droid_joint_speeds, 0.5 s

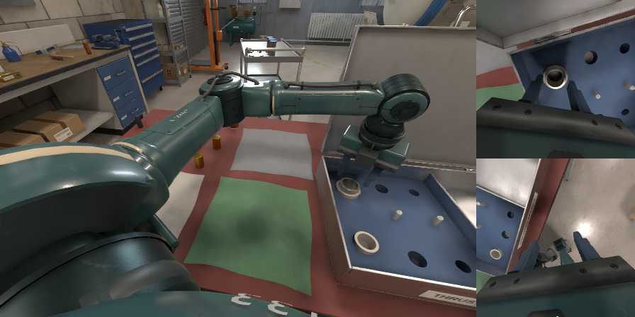R joints 132 64 -111 129 -75 91 -98, 358 -257 170, 17 -6 -98, -35 -94 -1, 68. L joints 89 23 -83 87 79 -94 68, 527 79 82, 17 3 -98, 8 -100 -1, 48. Torso joints 277. Base. Head 43 40. Camera 91 58 415, 56 52 -64, 68 -73 0

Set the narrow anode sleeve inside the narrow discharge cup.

[0.01, 0.00, 0.00, 0.00, 0.01, 0.01, 0.00, 0.38, 0.10, 0.38, 0.12, 0.37, 0.14, -0.18, 0.12, 0.59, -0.003, 0.000, 0.000, 0.000, 0.00, 0.00]
